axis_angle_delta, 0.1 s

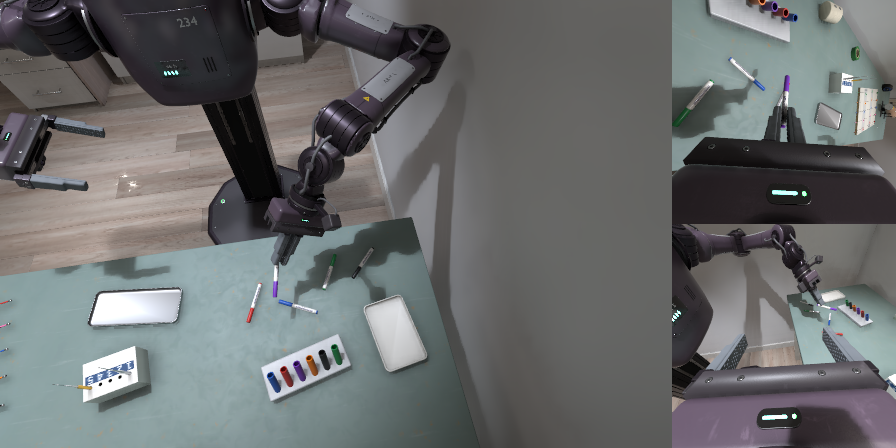R 365 -164 1084, 7 93 -37, 100 -8 -1, 110. L 540 140 921, 46 -51 -73, 8 -79 60, 8. Camera 829 227 1554, -48 5 -88, 15 99 -3

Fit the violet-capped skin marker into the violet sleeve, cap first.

right position: 0.0 0.0 0.0; rotation: 0.08 -0.99 0.09 0.1
left position: 2.5 -0.5 1.3; rotation: -0.45 0.59 0.68 16.3; gripper: 0.0
